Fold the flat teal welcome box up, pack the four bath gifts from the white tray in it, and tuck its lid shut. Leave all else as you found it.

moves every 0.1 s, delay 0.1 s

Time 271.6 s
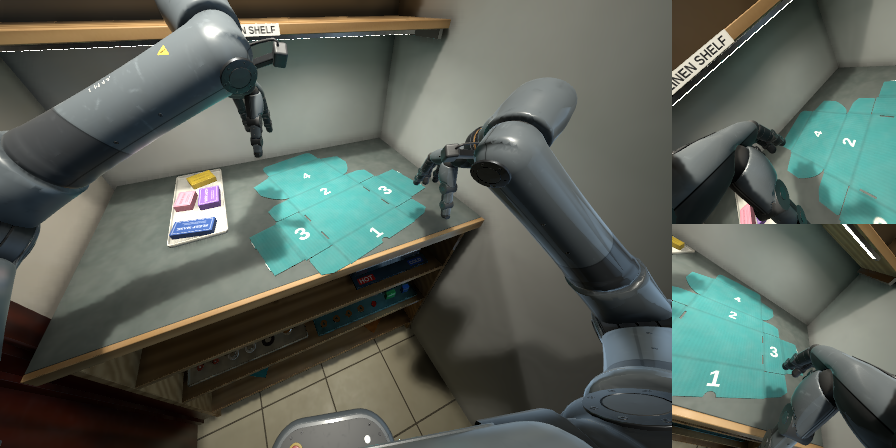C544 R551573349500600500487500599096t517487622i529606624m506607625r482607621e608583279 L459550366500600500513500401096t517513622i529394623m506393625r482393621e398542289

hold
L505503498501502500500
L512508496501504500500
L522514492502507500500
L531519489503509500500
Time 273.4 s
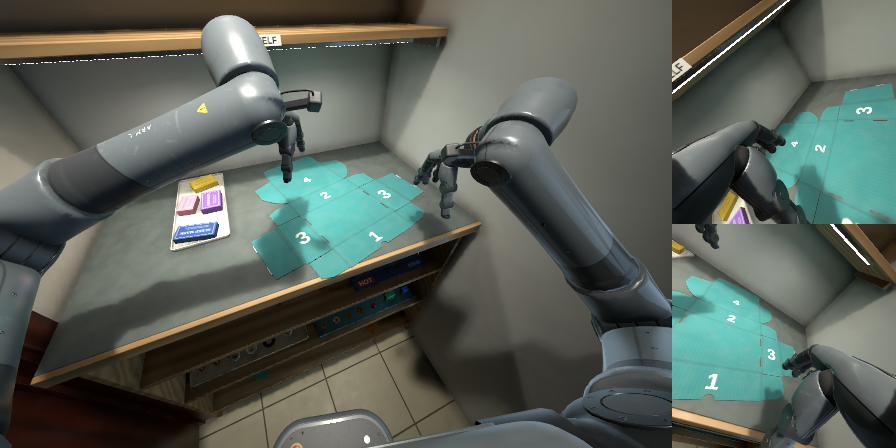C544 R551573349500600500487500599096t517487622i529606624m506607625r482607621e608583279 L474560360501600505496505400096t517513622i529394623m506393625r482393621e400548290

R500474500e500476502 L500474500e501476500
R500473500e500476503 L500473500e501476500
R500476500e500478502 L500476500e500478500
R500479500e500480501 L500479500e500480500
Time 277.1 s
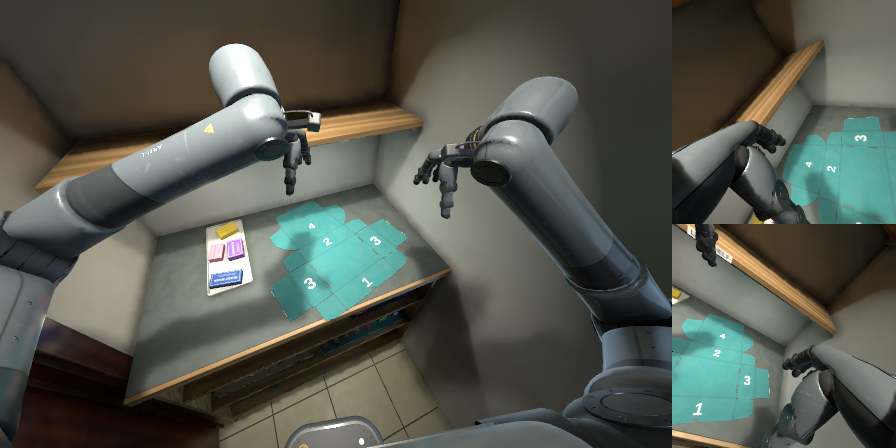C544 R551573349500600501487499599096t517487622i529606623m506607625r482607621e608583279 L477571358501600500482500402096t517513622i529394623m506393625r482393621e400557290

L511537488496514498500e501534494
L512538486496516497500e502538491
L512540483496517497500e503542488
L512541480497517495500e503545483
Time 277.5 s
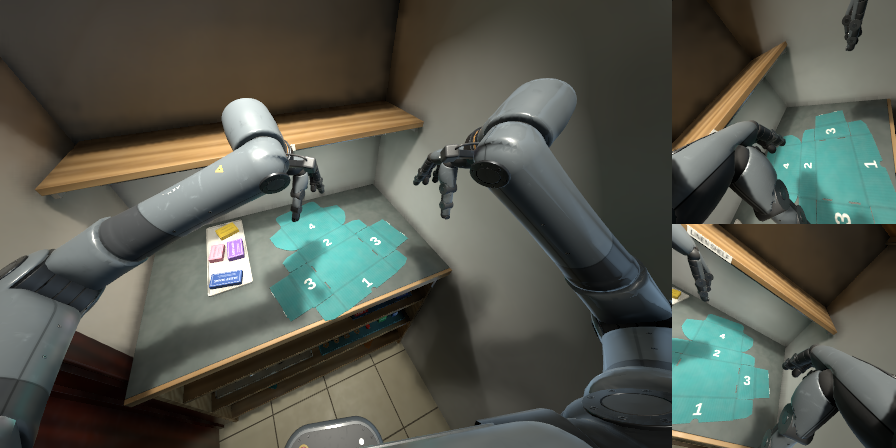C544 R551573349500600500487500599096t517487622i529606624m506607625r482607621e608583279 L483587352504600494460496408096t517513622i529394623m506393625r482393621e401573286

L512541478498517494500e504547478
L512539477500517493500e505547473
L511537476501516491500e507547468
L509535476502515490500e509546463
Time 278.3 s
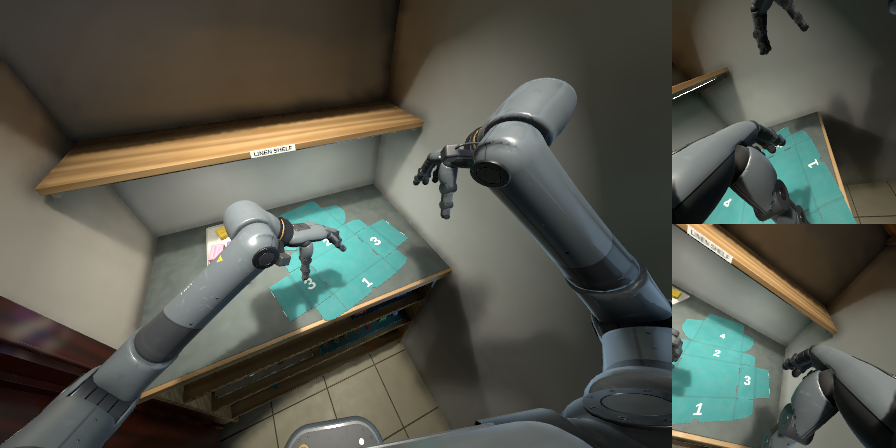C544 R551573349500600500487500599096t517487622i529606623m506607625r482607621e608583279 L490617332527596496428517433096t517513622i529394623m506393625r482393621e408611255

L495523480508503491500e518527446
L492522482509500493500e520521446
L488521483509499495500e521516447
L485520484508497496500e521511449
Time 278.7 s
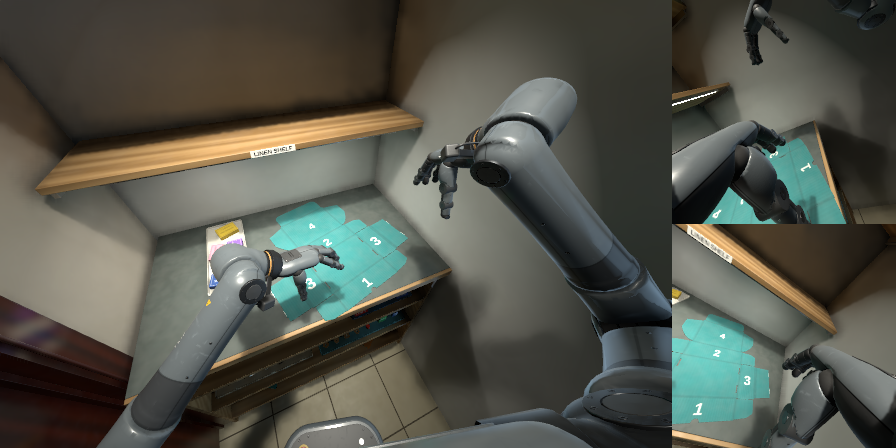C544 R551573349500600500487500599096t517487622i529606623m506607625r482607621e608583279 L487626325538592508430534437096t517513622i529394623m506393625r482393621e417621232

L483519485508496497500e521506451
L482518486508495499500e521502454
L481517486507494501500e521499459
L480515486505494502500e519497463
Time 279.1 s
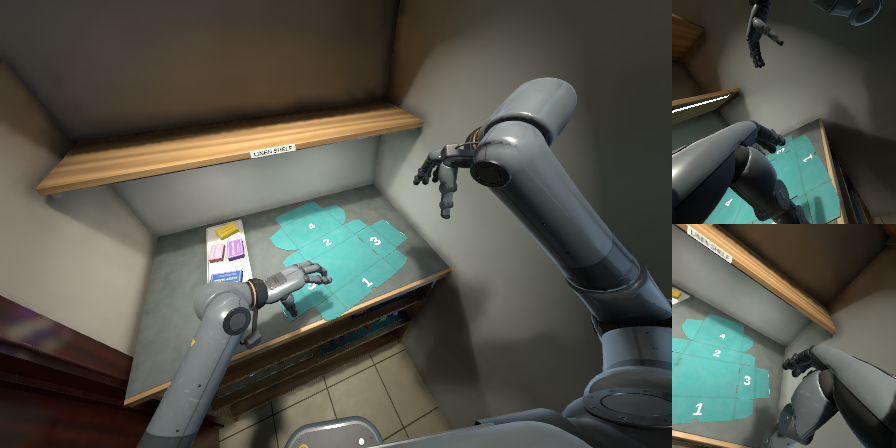C544 R551573349500600500487500599096t517487622i529606623m506607625r482607621e608583279 L479634319538590522436543437096t517513622i529394623m506393625r482393621e426622211

L481514487504495503500e518495468
L482513489504495503500e516494473
L485511490503495503500e513494477
L487509491502496503500e511495482
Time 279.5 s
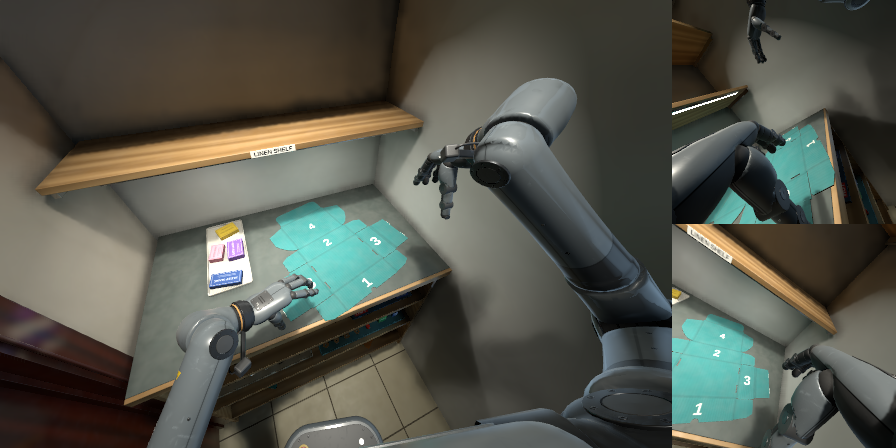C544 R551573349500600500487500599096t517487622i529606623m506607625r482607621e608583279 L471639314533590530439544434096t517513622i529394623m506393625r482393621e433620199

L490506493502498502500e508496487
L494504496501499501500
L497502498500499501500
hold
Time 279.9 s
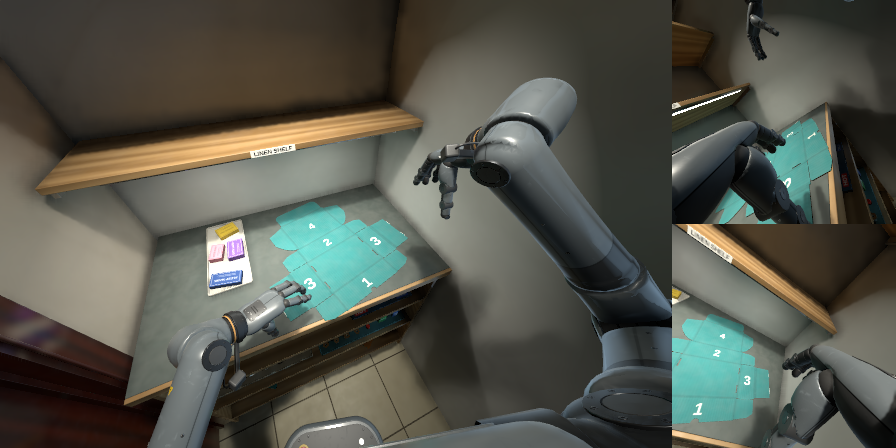C544 R551573349500600500487500599096t517487622i529606624m506607625r482607621e608583279 L468641312530590532440544433096t517513622i529394623m506393625r482393621e435619195

hold
hold
R500501499500499500500
R497508499499496500500
R492520498497491500500
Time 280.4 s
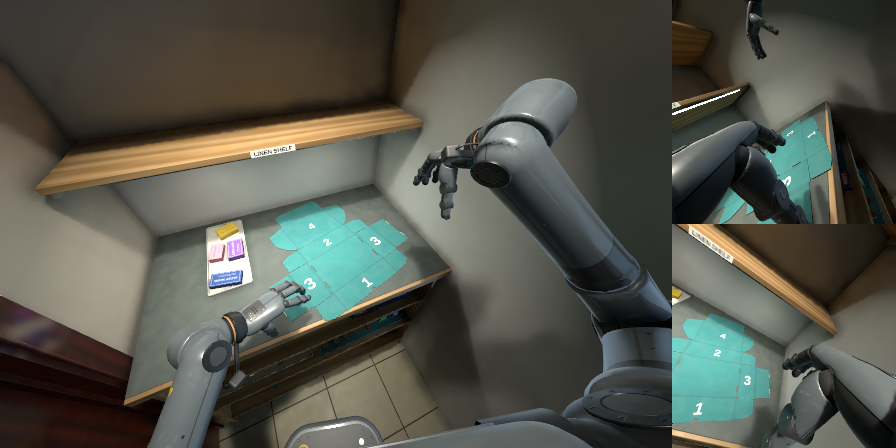C544 R551575349500600500484500599096t517487622i529606623m506607625r482607621e608583278 L468641312529590532440544433096t517513622i529394623m506393625r482393621e435619195

R487535496496485501500e495521487
R483547492496479503500e492530480
R479556487497475504500e490535472
R475562481498473506500e488536464
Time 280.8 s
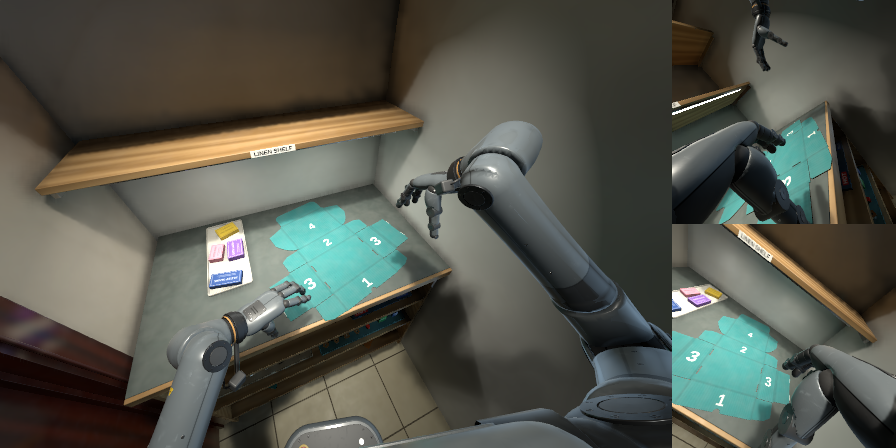C544 R544594345498600494456504590096t517487622i529606623m506607625r482607621e605595270 L468641312529590532440543433096t517513622i529394623m506393625r482393621e435619195

R471564476501472509500e485536457 L500499500
R470563472504473512500e482535449
R470558469507476514500e479532444
R472550468511481514500e477525442
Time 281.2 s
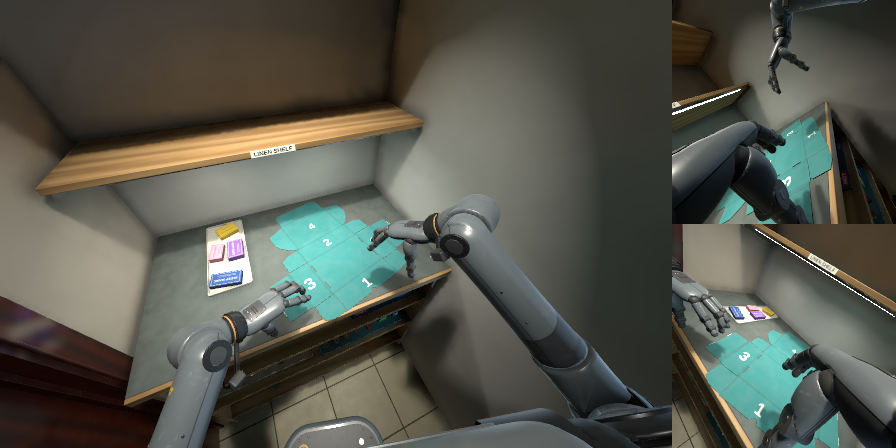C544 R530621334484599496425491566096t517487622i529606623m506607625r482607621e598610249 L468641312529590532439543433096t517513622i529394623m506393625r482393621e435619195

R475542470513486513500e476518442
R479534473514491512500e475511446
R483528478513495510500e476506451
R487521482512498507500e478502459
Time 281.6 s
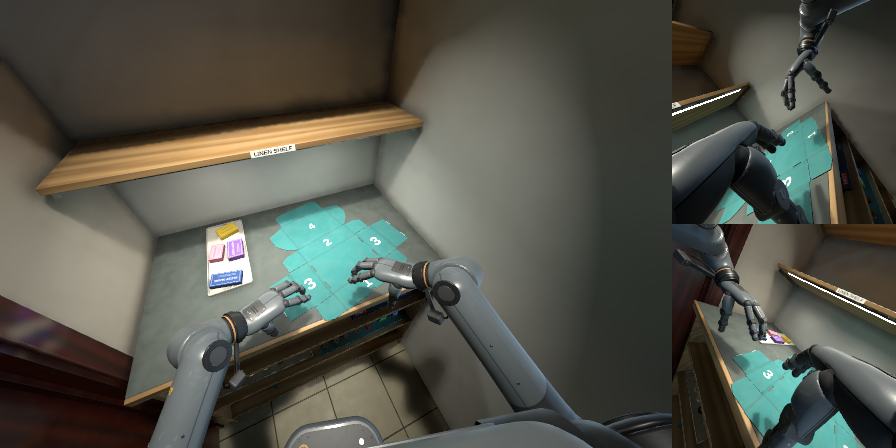C544 R521636323466594511420466550096t517487622i529606623m506607625r482607621e588615226 L468641312529590532439544433096t517513622i529394623m506393625r482393621e435619195

R492515487510500505500e482500468
R495510492507501503500e487499478
R498505496504500501500e493499489
Re498500496
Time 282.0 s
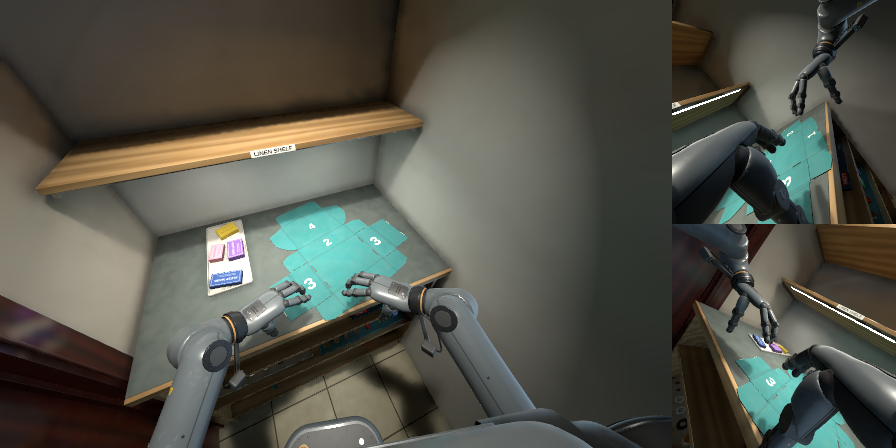C544 R518641319462590522422456545096t517487622i529606623m506607625r482607621e582615216 L468641312529590532440544433096t517513622i529394623m506393625r482393621e435619195

R500500500500500500500
hold
hold
B501500501
B505500510
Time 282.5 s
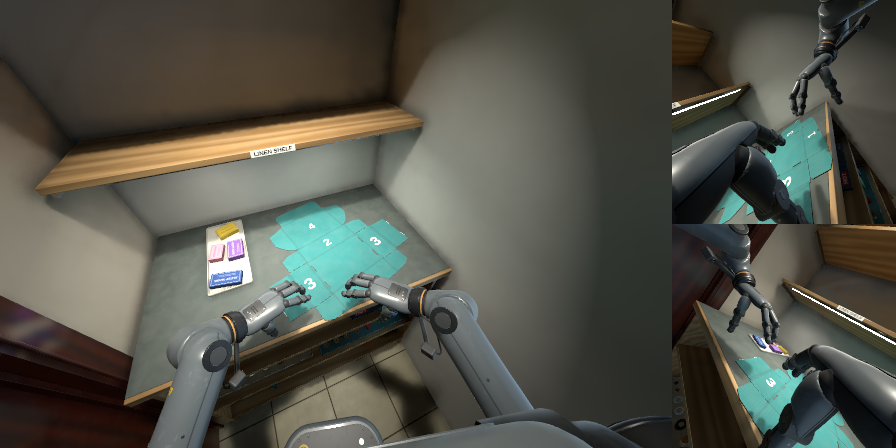C544 R518641319462590522422456545096t517487622i529606623m506607625r482607621e582615215 L468641312529590532440544433096t517513622i529394623m506393625r482393621e435619195

B512500526
R499501502 B521501544
B528501557
L498502503 B532502565
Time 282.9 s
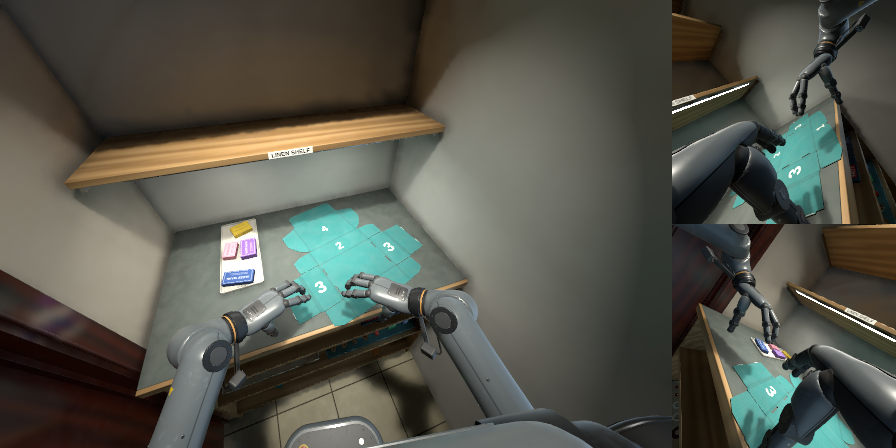C543 R517641319462590522422456545096t517487622i529606623m506607625r482607621e581615216 L468641312529590532439544433096t517513622i529394623m506393625r482393621e435619196

L498501501 B533502569
B533502568
R499499498 B530502560
B525501550
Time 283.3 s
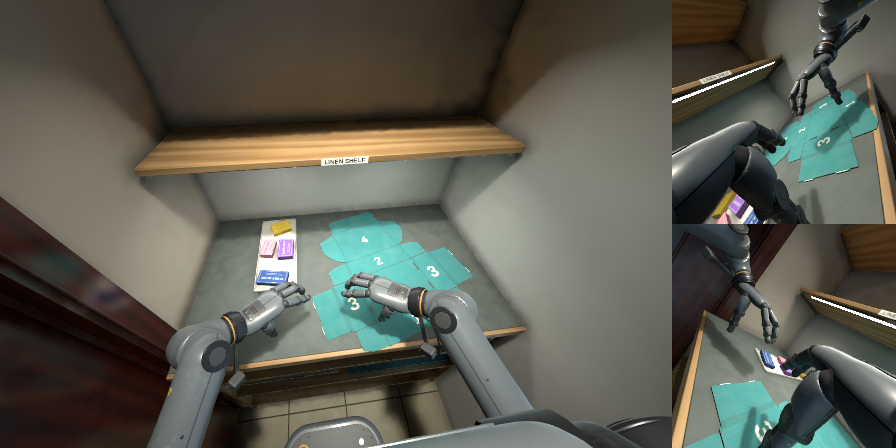C544 R518641319462590522422456545096t517487622i529606623m506607625r482607621e581615215 L467641312529590532440543433096t517513622i529394623m506393625r482393621e435618195

B518501536
L501499499 B510501519
R502499498 B500500509
R502499497 B488500512
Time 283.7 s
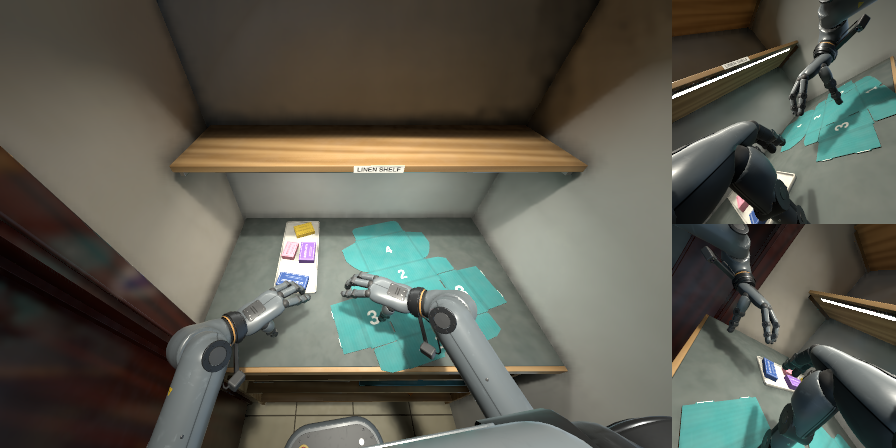C544 R518641318462590521422457545096t517487622i529606623m506607625r482607621e582615214 L468641312530590532440543433096t517513622i529394623m506393625r482393621e435618194

L502499497 B475500528
L500499496 B463499546
B453498560
R499498497 B446497569
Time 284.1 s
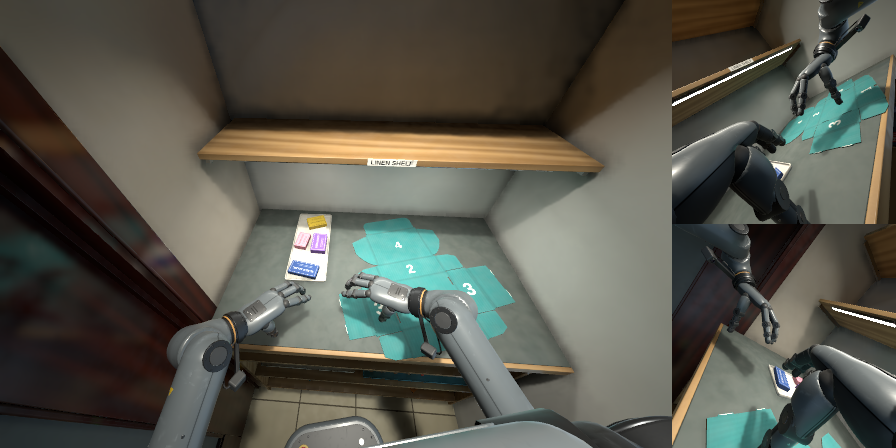C544 R518641318462590522422456545096t517487622i529606623m506607625r482607621e582615215 L468641312529590532439543433096t517513622i529394623m506393625r482393621e435618194

R499499498 B442496573
L501499499 B441496574
B442496570
B447497564
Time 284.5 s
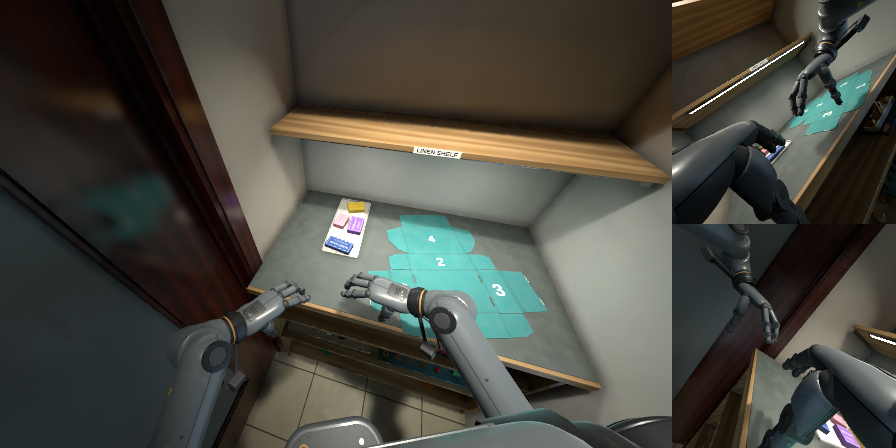C543 R517641319462590522422456545096t517487622i529606623m506607625r482607621e582615216 L468641312529590532440544433096t517513622i529394623m506393625r482393621e435618195

B455497555
R501501502 B465498543
B476499527
L501501504 B489499511
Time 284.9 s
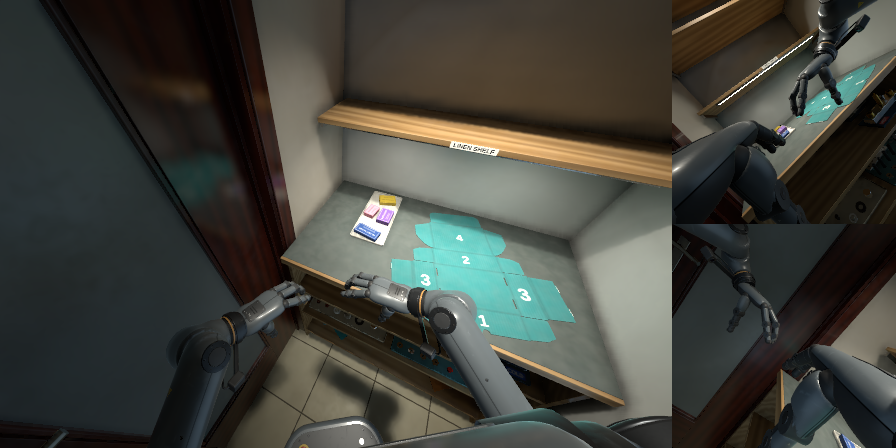C543 R518641319462590522422456545096t517487622i529606623m506607625r482607621e582615217 L467641312529590533440544433096t517513622i529394623m506393625r482393621e435619196

R502501503 L502501504 B497499496
B499499483
B497499469
B494500456
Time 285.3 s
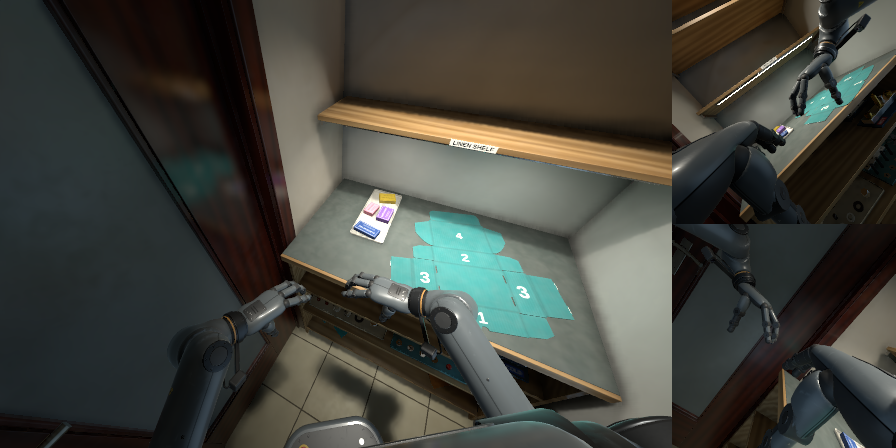C544 R518641318462590522422456545096t517487622i529606623m506607625r482607621e582615214 L468641312529590532440543433096t517513622i529394623m506393625r482393621e435619194

R501499497 B492500445
L501499498 B491500435
R501500500 L501500500 B491500429
B490500424
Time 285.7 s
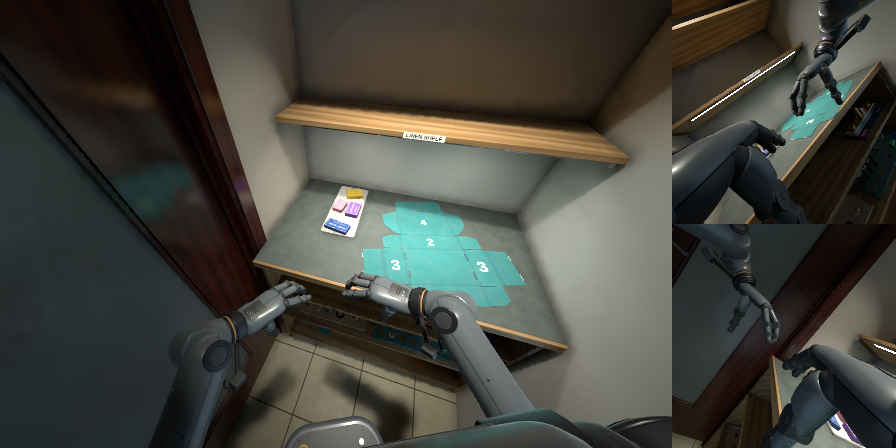C544 R518641319462590522422456545096t517487622i529606623m506607625r482607621e582615215 L468641312529590532439544433096t517513622i529394623m506393625r482393621e435619195

B490500422
B490500422
B490500425
L500500500 B491500431
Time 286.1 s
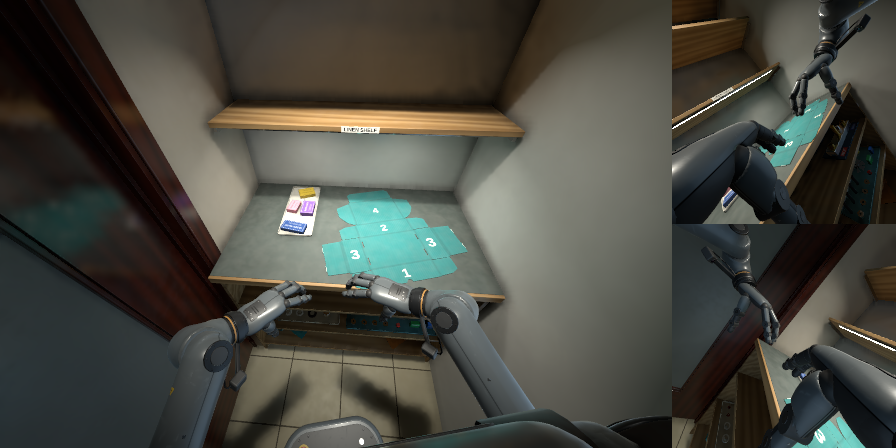C544 R518641319462590522422456545096t517487622i529606623m506607625r482607621e582615215 L468641312529590532439543433096t517513622i529394623m506393625r482393621e435619195

B492500439
B494500450
B495500463
R499500500 L499500500 B496500476
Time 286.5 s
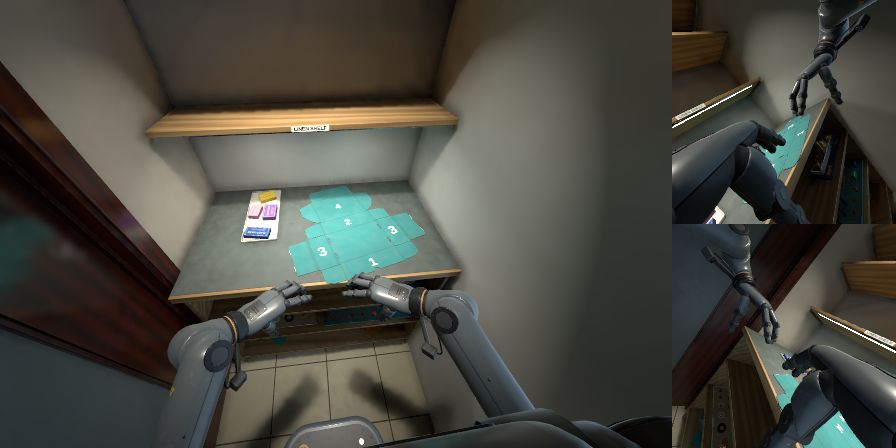C544 R518641319462590522422456545096t517487622i529606623m506607625r482607621e582615215 L468641312529590532439543433096t517513622i529394623m506393625r482393621e435619195

B498500490
L498500500
R499500501
hold
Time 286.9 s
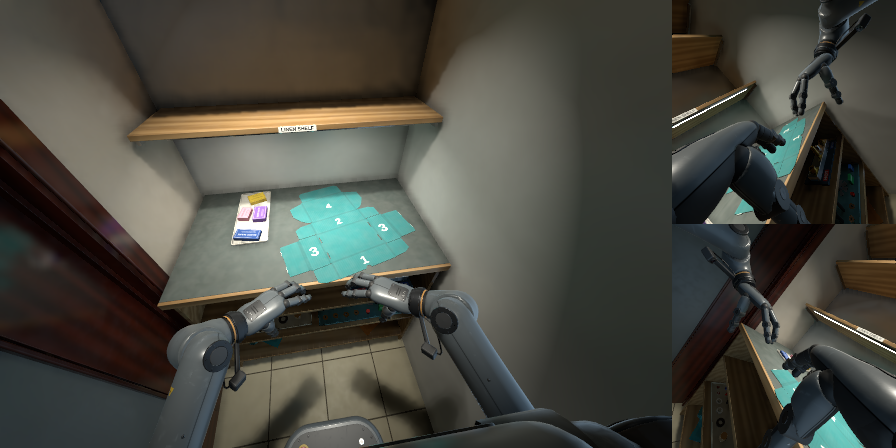C544 R518641319462590522422456545096t517487622i529606623m506607625r482607621e582615215 L468641312529590532440544433096t517513622i529394623m506393625r482393621e435619195

hold
hold
hold
hold
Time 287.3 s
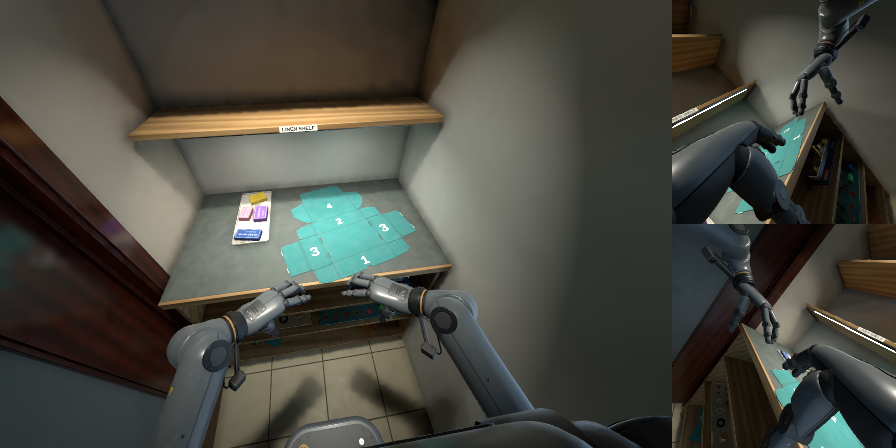C544 R518641319462590522422456545096t517487622i529606623m506607625r482607621e582615216 L468641312529590532439544433096t517513622i529394623m506393625r482393621e435619195

L500500500
hold
hold
Rt514509503i501506498m500502500
Rt545535499i502515493m500514497r499506498
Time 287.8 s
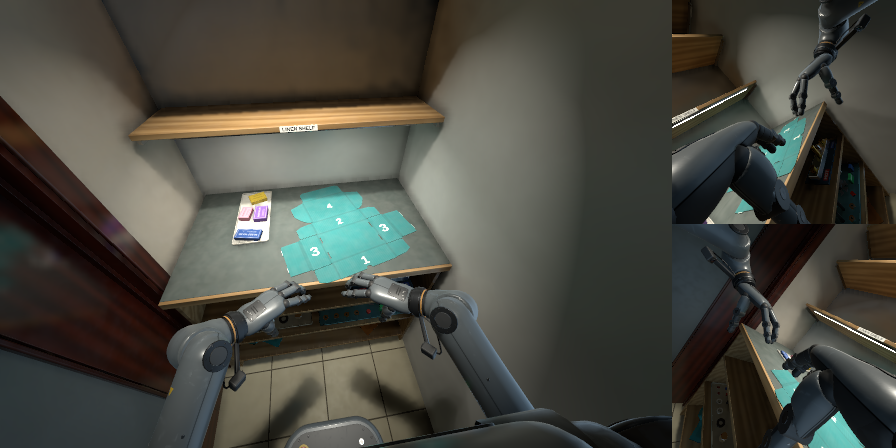C544 R518641319462590522422456545096t519488622i529607623m506607625r482607621e582615215 L468641312529590532440544433096t517513622i529394623m506393625r482393621e435619195

Rt560566482i503529481m500527492r498516493
Rt545587462i503530478m500537482r497530482
Rt506585453i503526477m500527485r497525484
Rt483557466i502513487m500516488r498521484
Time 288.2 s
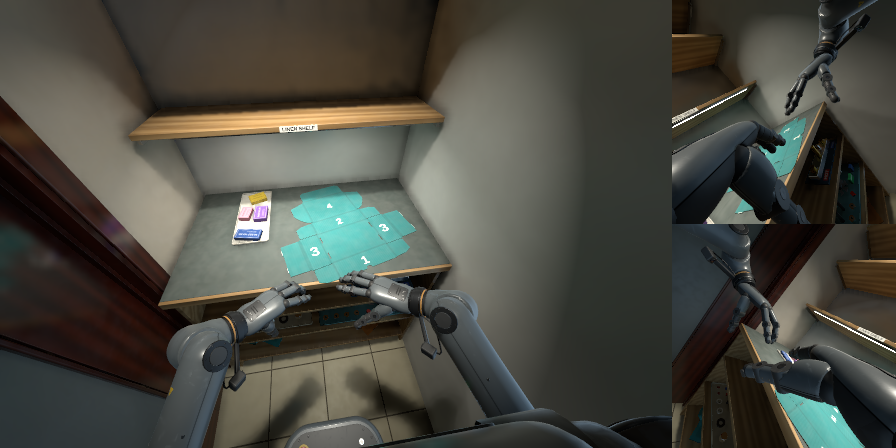C544 R518641319462590522422456545050t582573591i533637604m506643610r479633607e582615215 L468641312529590532440544433096t517513622i529394623m506393625r482393621e435619195

Rt479528484m500508493r499511490
Ri500501498m500506494
Rt492504499
Rt495503499 Lt514491503i501494498m500498500
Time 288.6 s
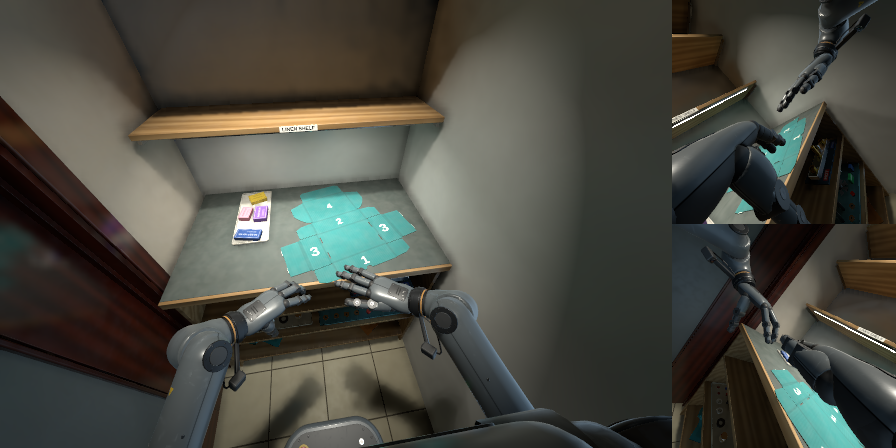C544 R518641319462590522422456545029t561601575i533642597m506652602r478644597e582615215 L468641312529590532440544433096t517513622i529394623m506393625r482393621e435619195

Lt545465499i502485493m500487497r499494498
Lt560434482i503471481m500473492r498484493
Lt545413462i503470478m500462482r497470482
Lt506415453i503474477m500472485r497475484
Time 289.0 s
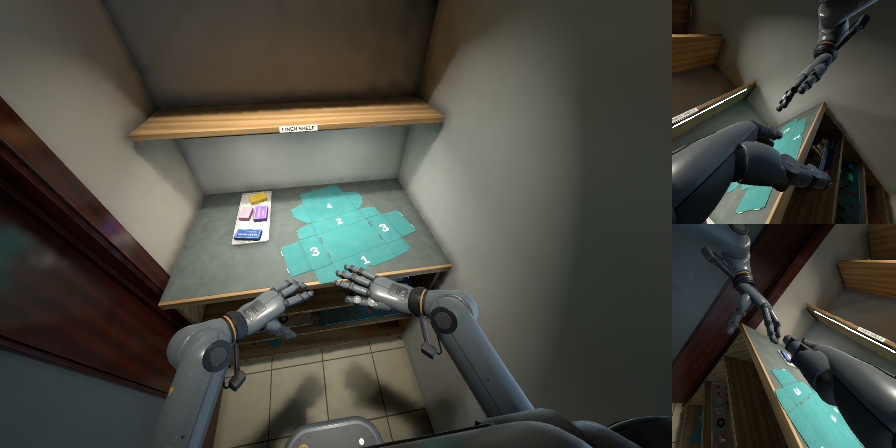C544 R518641319462590522422456545028t558603574i533643596m506652602r478644597e582615215 L468641312529590532440544433071t579456609i532371610m506367617r480377614e435619195

Lt483443466i502487487m500481485r498479484
Lt479472484m500491492r499489490
Lt488491497i500499498m500495494
R500500501 L500500501t492496499
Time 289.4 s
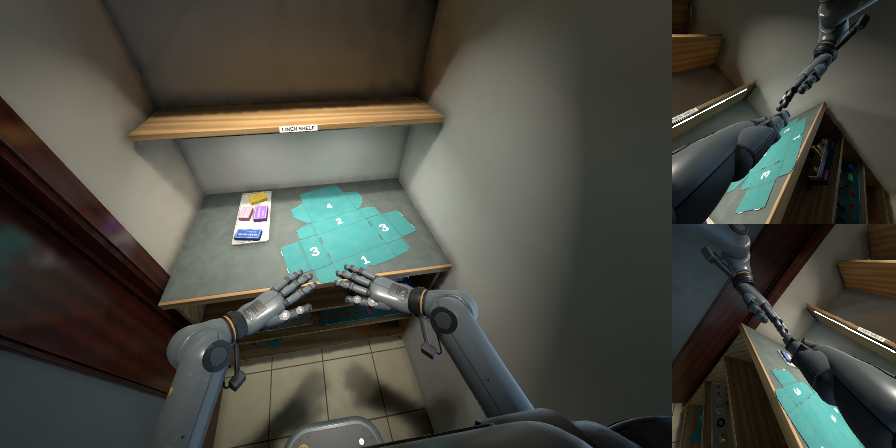C544 R518641319462590522422456545028t558603574i533643596m506652602r478644597e582615215 L468641312529590532440544433031t563399575i533358597m506347602r478356598e435619195

R501502510 L499501509499499501500t495497499m500498498
R503504521500499500500 L498503519497498502500t498499499m500498498e492508522
R505508535500497499500 L496506533496498503500t499499499m500497497e484510536
R507511546499496499500 L495508544495497504500t501500500m500498497e488512547
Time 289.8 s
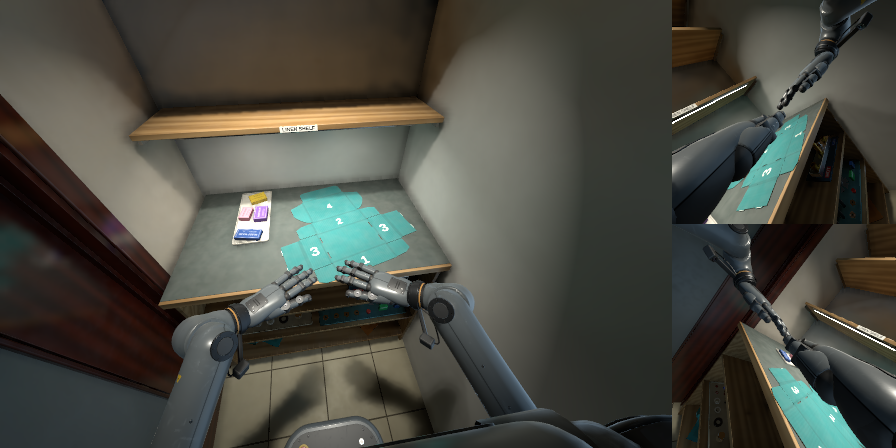C543 R519643328462590521421457543028t558603574i533643596m506652602r478644597e583617225 L467643320526592530440540431029t559397574i533357596m506347602r478356597e432622205

R507511552499497499500 L494508548494496504500t499499500m500498497
R508511552500497499500 L495507548494496504500m500498497e488505553
R508510551500497499500 L495506547494496504500t499500500m500499498e486500553
R508510550500497499500 L495506547494496504500e494498552
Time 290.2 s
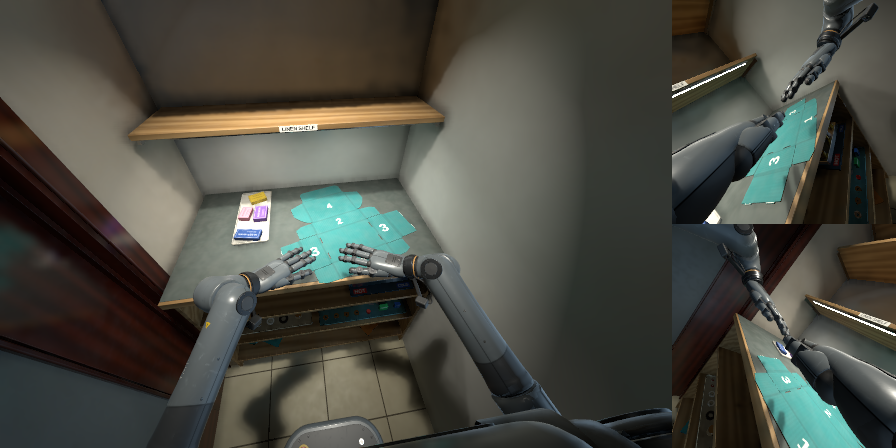C544 R522648349462591518418458540028t558603574i533643596m506652602r478644597e583619248 L464646340520596521442529424028t558397574i533357596m506348603r478356597e427624227

R508510551500497499500 L495507547494496504500t499500500e502496551
R508510551500497499500 L496507547495496504500t499500500e503492550
R508511551500497499500 L496509546495497504500e493487548
R508512551500497499500 L496513542495497504500e493484545
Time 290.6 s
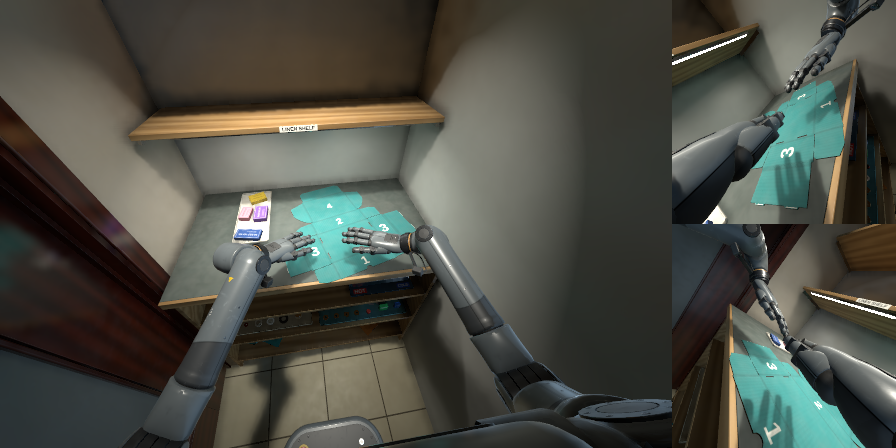C544 R525652371462591515416459536028t558603574i533643596m506652602r478644597e579614271 L462650360513598513444518419027t557397574i533357596m506350605r478356597e426620249

R507512550500498499500 L496522530497497503500
R507513547501499499500 L498531517499498502500
R507520535501501497500 L499534507
R505528522501503496500 L500532501
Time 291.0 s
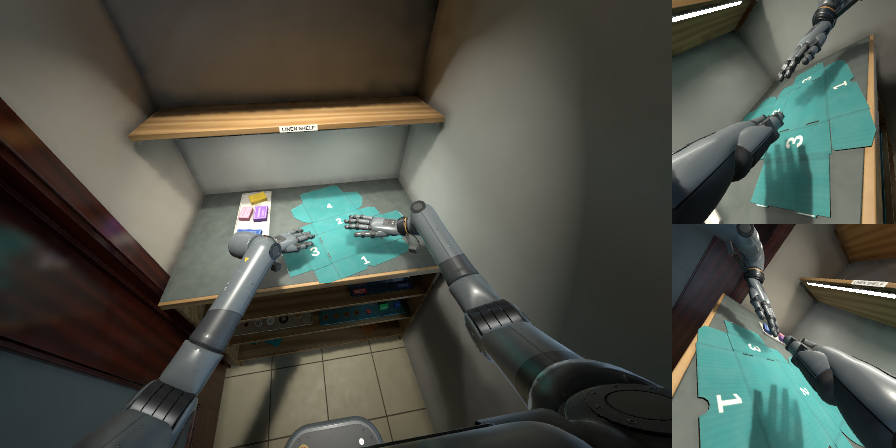C544 R528659391463592515415460534028t558603574i533643596m506653602r478644597e570603293 L461662369510599510446513417027t557397574i533357596m506350605r478356597e427617258

R503533509501505495500 L500528499
R502533500501507495500 L500525499e499499501
R502530496501507495500 L500518499e494498503
R501526495501506496500 L499512499500500500500e493498502
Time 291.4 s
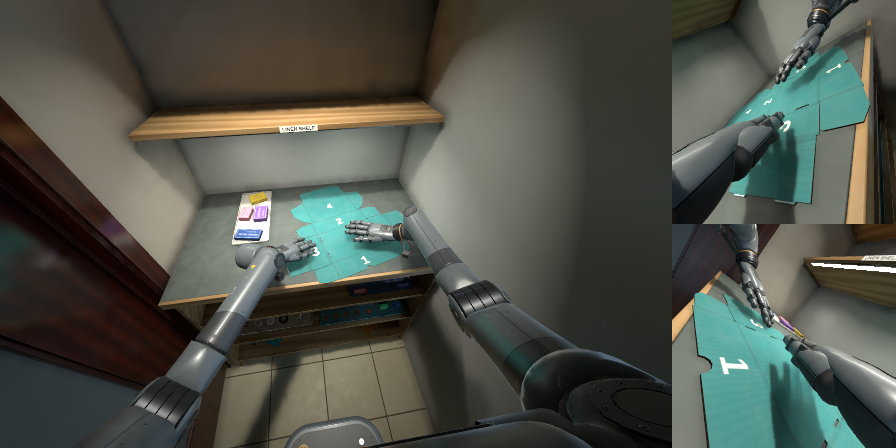C544 R529673393471594518415466540028t558603574i533643596m506653602r478644597e565602295 L461672369510599510446514417027t557397574i533357596m506349604r478356597e427617259

R500519496501504497500 L499507499
R500513498501502497500
L500504500m500498498
R500503500500501500500
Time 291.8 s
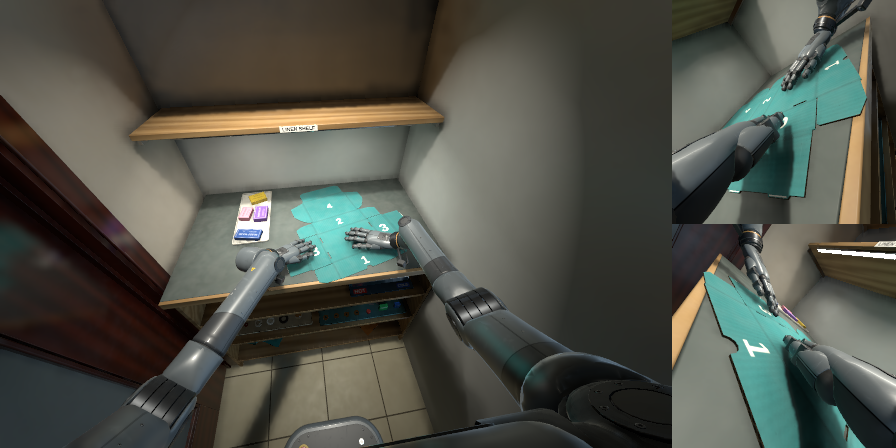C543 R529678392475595521415468543028t558603574i533643596m506653601r478644597e564604294 L461673370510599511446515417029t557397574i533357596m506347602r478356597e426617259

Lm500499498
Ri500499501 Lm500499498
Lm500500499
R500501501 Lm500500499
Lm500500498
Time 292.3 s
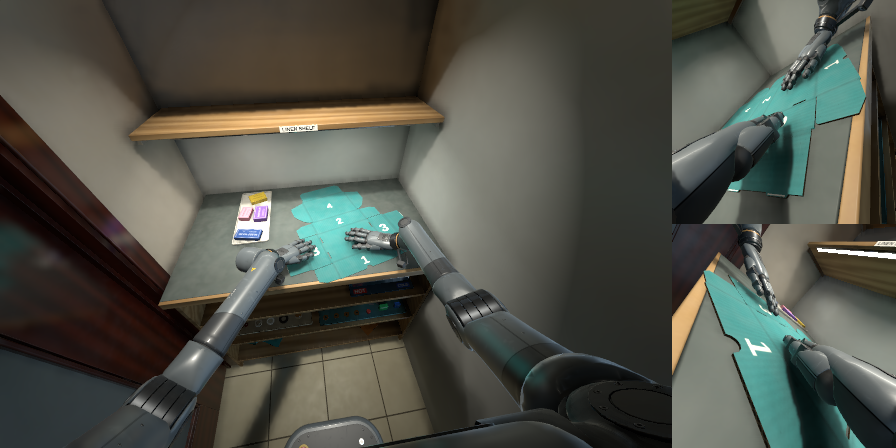C544 R529678392475594521416468544028t558603574i533643596m506653601r478644597e564605294 L461674370510599511446515417029t557397574i533357596m506346600r478356597e426617259

R500502500500500499500i500499502m500499501 Lm500500498
L500503500m500499497
R500503500500501499500 L500505500m500499496
R497505497m500499502 L497505497498501501500m500498495
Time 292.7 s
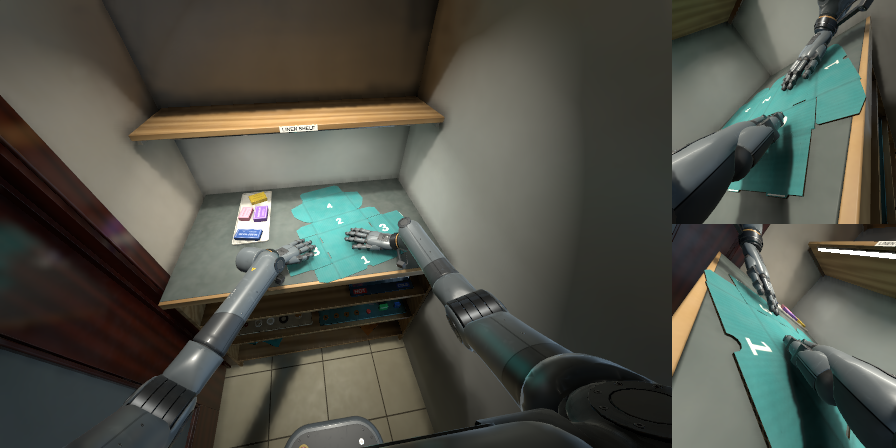C543 R529678392475594521416468544029t558603574i533644596m506653601r478644597e564605293 L461674370510599512446515417029t557397574i533357596m506346600r478356597e426617260

R490505486499500501500 L489504490498503501500m500498495
R483505476498499502500m500498503 L481503483498504500500m500502499
R480504471499500501500m500497503 L478502479498504500500i500501502m500502501r500502503
R479504471499500501500m500496504 L476502479499504500500i500502502m500503505r500503503
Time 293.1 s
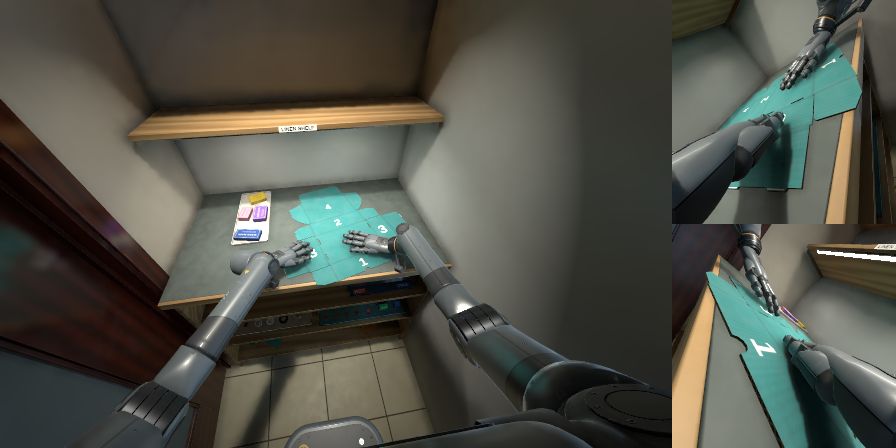C544 R524679385472594521417465545030t558603574i534644595m506655600r478644597e566612283 L456675365511599511443515419030t557397574i533356595m506345595r478354595e420617254

R480505471499500501500i500497503m500497503 L476502480499504500500i500502503m500502506
R481505472499500501500 L477502481498504500500i500501501r500502502
R481505471499500501500 L478502480498504501500i500502502m500503505r500503503
R482505471499500501500m500497503 L479503480498504501500i500501500
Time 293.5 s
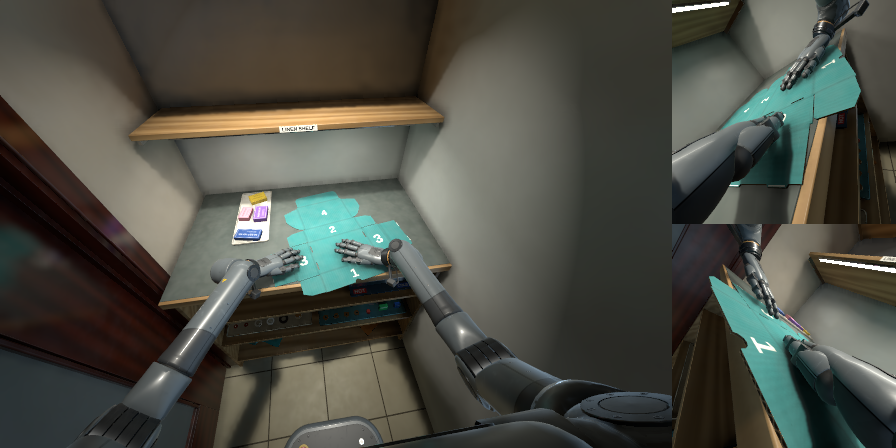C544 R517680374469593521420463546029t558603574i533643596m506654600r478644597e567619270 L447674357511599511438515423030t557397574i533357596m506344598r478355596e413617247

R481505471499500501500 L478503480498505500500i500501501m500504505r500503504
R481505471499499501500 L478503480498505500500i500501501m500504505r500503503
R481505472499499501500m500497504 L478503481498504501500m500505506
R481505472499500501500i500497503 L478503481498504501500
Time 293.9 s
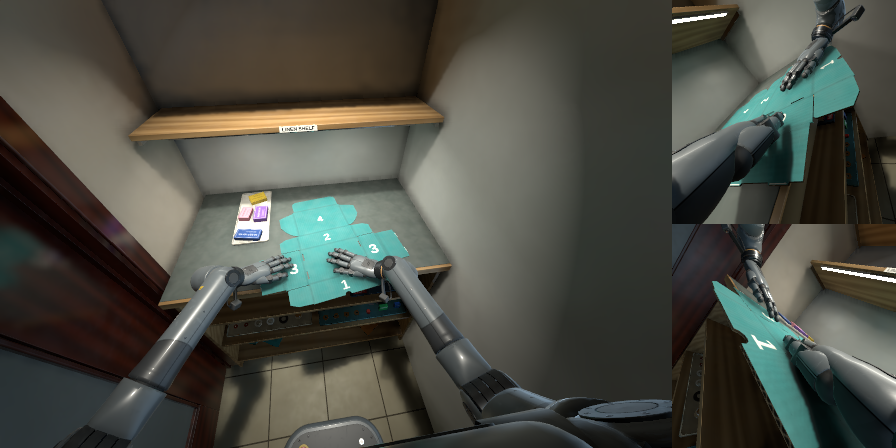C544 R509680362466592522421460547028t558603574i533643596m506653600r478645596e566622259 L438674349512599510433516427029t557397574i533357596m506345599r478356597e407615241

R481505472498500501500r500499501 L478503480497504501500r500503503
R482504473m500496504 L480503481497504501500r500503504
R485504478499499500500e501502485 L484504485498503501500m500505506
R490505485499500500500i500497503m500496504r500498502e503500491 L488504490498502501500i500499500
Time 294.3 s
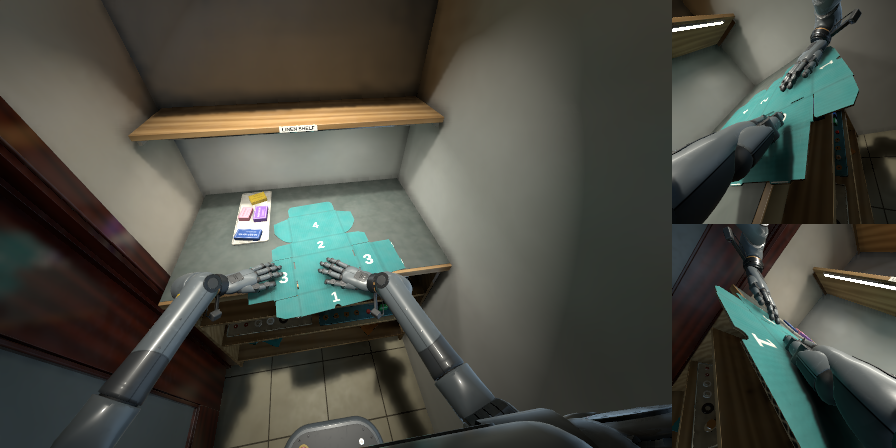C543 R502681352464591521423458548028t558603574i533642596m506653601r478645596e565624250 L430674342512599510429515431029t557397574i533358597m506345599r478356598e402613236

Re501500496 Lm500505506r500502502
R499504497i500497503
Ri500497504r500498502 Li500500499
Rr500498503 Li500501500
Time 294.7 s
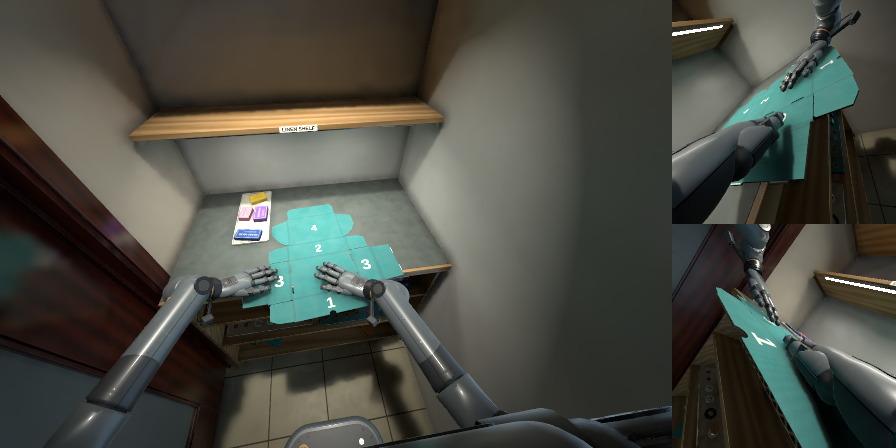C544 R500681349463590522424457549027t558603574i533642597m506653601r478644596e565624249 L428674340513599510428516432029t557397574i533357596m506345600r478356597e401613235

Lr500501502
Ri500498502m500496504 L498504498
R499504498 Lm500506506
R498504497m500497504 L497504499497501501500r500501501
